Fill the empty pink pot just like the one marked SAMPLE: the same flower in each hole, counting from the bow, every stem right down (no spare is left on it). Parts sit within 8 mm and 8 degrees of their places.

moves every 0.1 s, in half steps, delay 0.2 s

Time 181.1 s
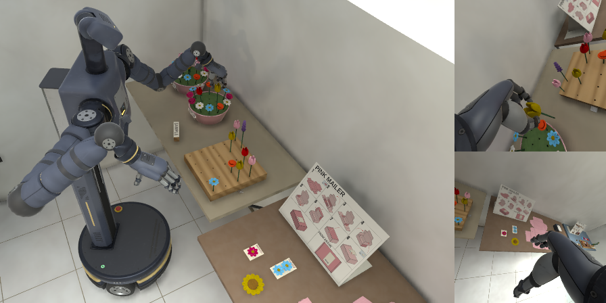C545 R462706420500600500600500500096t515488623i521606624m504606625r487607622l472604602e376705399 L504756630500600509400500510018t515477624i515433625m506455563r490457556l478458551e425763646

L468518583504490500500i501505499m500501503r500501502l500501502e438494528
L475548569504490500500r500501502e439518502
L486564546504494500500i501506499l501500501
L494568528504496500500
L497558514
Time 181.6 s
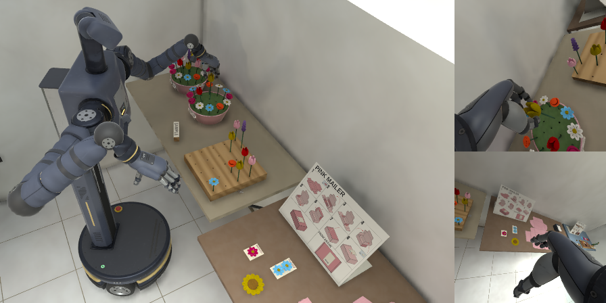C545 R462706421500600500600500500096t515488623i521606624m504606625r487607622l472604602e376705399 L496763651500599513400499501018t515477624i515432625m506456566r490458558l478459553e409761653

L498540507r500500501
L501522502m500500501
Ll500500501
hold
hold
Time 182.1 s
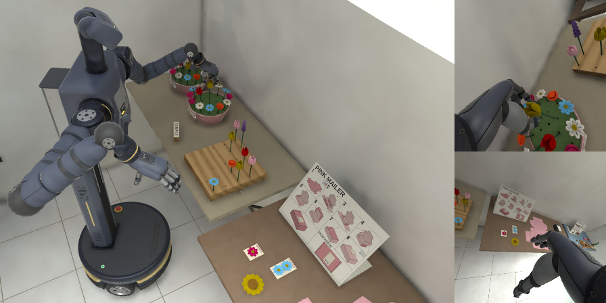C545 R462706421500600500600500500096t515488623i521606624m504606625r487607622l472604602e376705399 L495773653499599514400499500018t515477624i515432625m506456566r490458559l479459554e404765650

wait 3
L499514503499500498500
L499530503499500496500
L499532503
L500524504
L501516504
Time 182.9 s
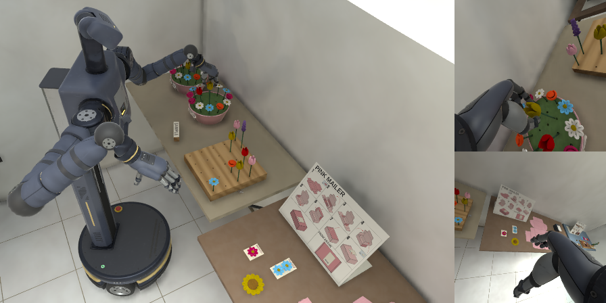C545 R462706421500600500600500500096t515488623i521606624m504606625r487607622l472604602e376705399 L495777653501599513400501500018t515477624i515432625m506456567r490458560l478459554e401767648

L501512502
L500510500
L498508501
L498504501
hold
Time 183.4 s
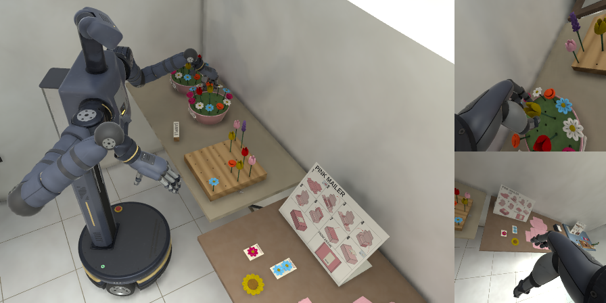C545 R462706421500600500600500500096t515488623i521606624m504606625r487607622l472604602e376705399 L496781654501599513400501500018t515477624i515432625m506456567r490458560l478459554e400768647

hold
L501516502
L500530504
L500532506
L500528504
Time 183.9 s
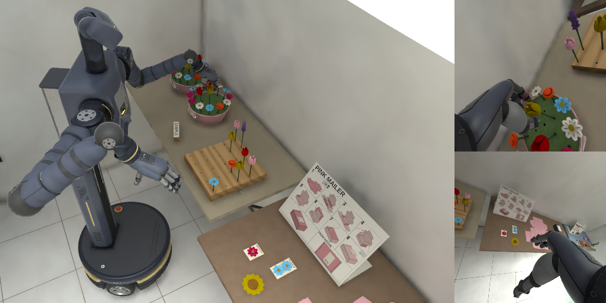C545 R462706420500600500600500500096t515488623i521606624m504606625r487607622l472604602e376705399 L495785654501599513400501500018t515477624i515432625m506456567r490458560l478459554e399769647

L499524503
L499520503
L501510502
hold
hold
